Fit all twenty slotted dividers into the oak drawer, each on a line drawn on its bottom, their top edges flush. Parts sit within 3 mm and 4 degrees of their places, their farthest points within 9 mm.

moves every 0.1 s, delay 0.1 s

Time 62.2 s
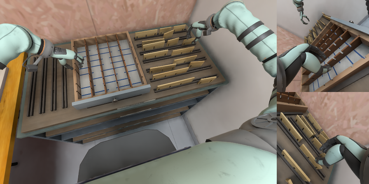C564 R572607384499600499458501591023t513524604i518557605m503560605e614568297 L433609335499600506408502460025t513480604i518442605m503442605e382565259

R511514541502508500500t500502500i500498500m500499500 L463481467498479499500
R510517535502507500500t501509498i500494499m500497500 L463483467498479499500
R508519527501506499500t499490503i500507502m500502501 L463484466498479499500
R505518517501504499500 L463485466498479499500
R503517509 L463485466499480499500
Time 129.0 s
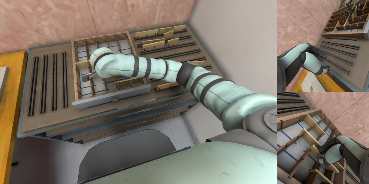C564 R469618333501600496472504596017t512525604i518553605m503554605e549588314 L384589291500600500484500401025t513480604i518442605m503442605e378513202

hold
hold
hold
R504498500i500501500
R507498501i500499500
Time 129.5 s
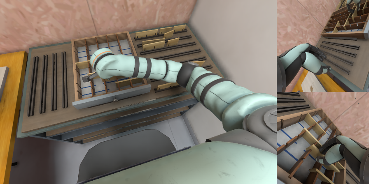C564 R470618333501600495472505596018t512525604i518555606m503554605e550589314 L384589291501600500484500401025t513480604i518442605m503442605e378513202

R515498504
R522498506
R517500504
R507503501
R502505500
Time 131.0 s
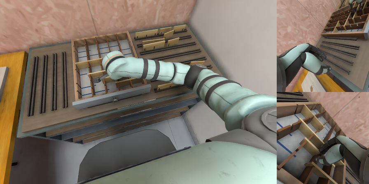C564 R477622335501600495472505596019t512524604i518555606m503555605e558590314 L384589291501600500484500401025t513480604i518442605m503442605e378513202

R518477502
R533475505e528489506
R548480508501500500500
R558487509
R563492510501500500500
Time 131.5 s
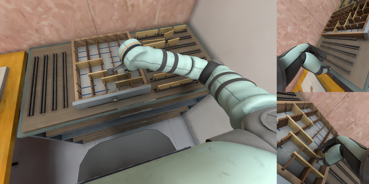C564 R493612338500600496472504596025t512521604i518558606m503558605e570586315 L384589291501600500484500401025t513480604i518442605m503442605e378513202

R564496510502500500500
R563500510
R562503510501501500500
R558507509
R552512508501500500500
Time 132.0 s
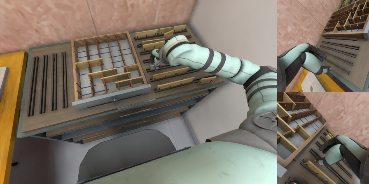C564 R527612344499600499472501596025t512521604i518558606m503558605e603579304 L384589291501600500484500401025t513480604i518442605m503442605e378513202

R540517506
R527520504501500500500
R513517502
R504511501
R501505499
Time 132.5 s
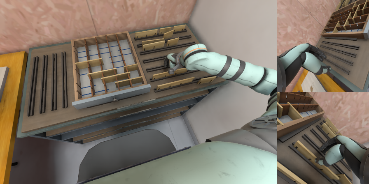C564 R542622347499600500472500596025t512521604i518558606m503558605e616575291 L384589291500600500484500401025t513480604i518442605m503442605e377513202

hold
hold
hold
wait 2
R499499500
hold
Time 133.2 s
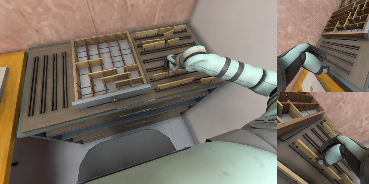C564 R542623347499600500472500596025t512521604i518558606m503558605e616575291 L384589291500600500484500401025t513480604i518442605m503442605e377513202

hold
hold
R501502498t500506500i500494500m500496500
R501507498
R501511498i500493499m500496500
R500512499t500505500i500493499m500496500
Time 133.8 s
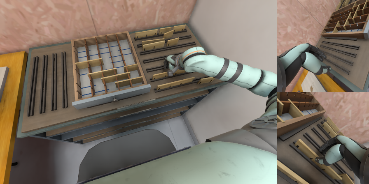C564 R542625346499600500472500596016t512525604i518553606m503555605e616577290 L384589291500600500484500401025t513480604i518442605m503442605e377513202

R500509499t500504500i500494500m500496500
R501506499t500504500m500496500
R501503499t500505500i500495500m500495500
Rt500505500i500495500m500495500
R500499499t500500499i500499499m500495500
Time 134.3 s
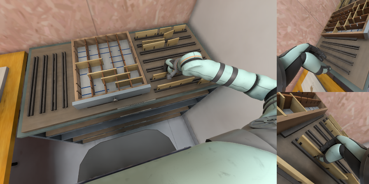C564 R542629346499600500472500596005t512530605i518546606m503549605e615579289 L384589291500600500484500401025t513480604i518442605m503442605e377513202

Rt500499499m500495500
Ri500500499m500497500
Rt501510497i499493498m500499499
Rt502518495i499488497m501498498
Rt503523492i499486495m501496497
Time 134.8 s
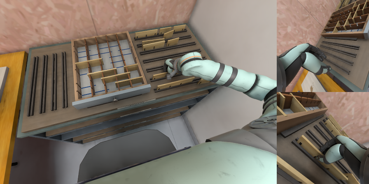C564 R542630346499600500472500596004t512529604i518545605m503545606e615579289 L384589291500600500484500401025t513480604i518442605m503442605e377513202

Rt503520493i499485494m501495497
Rm500494497
Ri497490496
hold
Rt503519492
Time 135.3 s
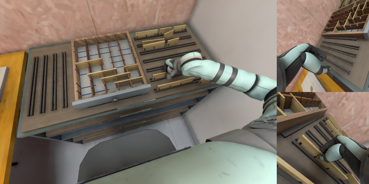C564 R542629346499600500472500596001t513532605i518545606m503546605e615579289 L384589291500600500484500401025t513480604i518442605m503442605e377513202

Ri500489496
hold
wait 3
R500494499
R500486499500499500500
R501474499
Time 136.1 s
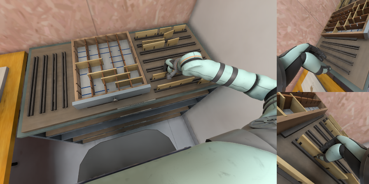C564 R542629346499600500472500596001t513533604i519546606m503546605e615579289 L384589291500600500484500401025t513480604i518442605m503442605e377513202

R500464499500499500500
R497460500
R491462501
R475469504501500500500
R459477508
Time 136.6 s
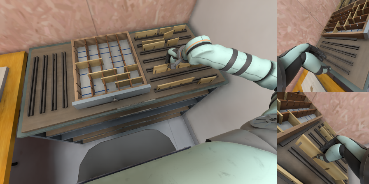C564 R540611347499600500470500596001t514533604i519546607m503546605e616570294 L384589291500600500484500401025t513480604i518442605m503442605e377513202

R448485509501499499500
R443492510
R441497510502500500500
R441499509
R441500509502500501500
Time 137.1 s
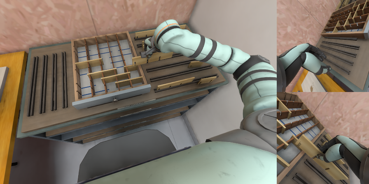C564 R509605352501600502470498595001t514533604i519546607m503546605e585577316 L384589291500600500484500401025t513480604i518442605m503442605e378513202

R442502509502500501500
R445504509
R449505509502500501500
R458507507
R469509505
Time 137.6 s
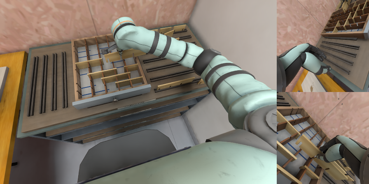C564 R479607358501600505470496595001t514533604i519546607m503546605e556579320 L384589291500600500484500401025t513480604i518442605m503442605e378513202

R483510503501500501500
R495509501
R500505500
hold
hold
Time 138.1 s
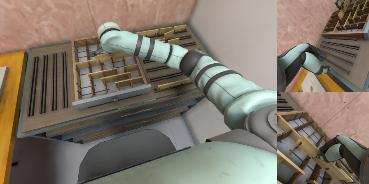C564 R471611359500600505470495595001t514533604i519546607m503546605e552580320 L384589291500600500484500401025t513480604i518442605m503442605e378513202

hold
hold
hold
R503499499
hold
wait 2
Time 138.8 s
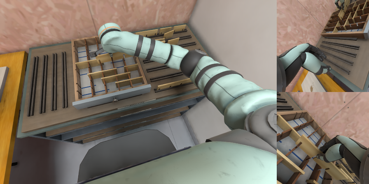C564 R472612359500600505470495595001t514533604i519546607m503546605e552580320 L384589291501600500484500401025t513480604i518442605m503442605e378513202

R501503498502500501500
R501506497503500503500
R501505497503500503500
R501503498
R501503499
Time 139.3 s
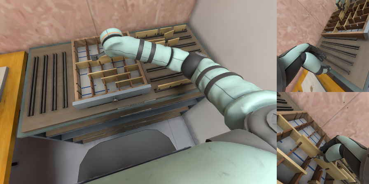C564 R472614358497600509470491595001t514533604i519546607m503546605e554582319 L384589291501600500484500401025t513480604i518442605m503442605e378513202

R501503499
R502503499
R503502500
hold
hold
